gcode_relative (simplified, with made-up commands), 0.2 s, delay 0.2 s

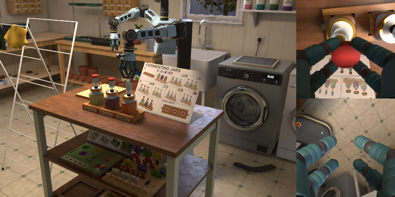R 474 -251 231, 0 0 -100, 39 -92 0, 22, tips 19 -19 131, 19 19 131, -19 19 131, -19 -19 131. L 238 659 247, 4 10 -99, 82 -58 -3, 13, tips 19 15 130, 19 -15 130, -19 -18 131, -19 18 131. Base. Camera 25 2218 678, 6 -94 -34, -100 -7 1

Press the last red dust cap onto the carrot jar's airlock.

T1 G91 G1 X0.0 Y0.0 Z0.0 A0.0 B0.0 C0.0 S22.1
T2 G91 G1 X0.3 Y0.2 Z-2.8 A0.0 B0.0 C0.0 S0.5
T2 M100 (index) 1.0 0.0 0.6
T2 M100 (middle) 1.0 0.1 -0.1
T2 M100 (ring) 1.0 0.0 0.0
